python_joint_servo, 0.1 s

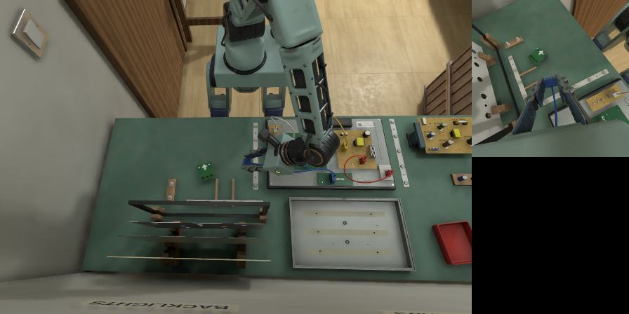R joints -13 33 12 113 -36 66 -28, 393 17 134, -17 -57 -81, -97 23 4, 29. Torso joints 348. Base. Camera 666 22 880, -36 -6 -93, -3 100 -5
arm.servo_j([-0.229, 0.575, 0.212, 1.978, -0.631, 1.158, -0.490])
arm.gripper.move(0.029)
torso.move(0.348)
base.move(0.000, 0.000, 0.000)

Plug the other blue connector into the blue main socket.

arm.servo_j([-0.154, 0.470, 0.271, 1.923, -0.520, 1.172, -0.650])
arm.gripper.move(0.020)
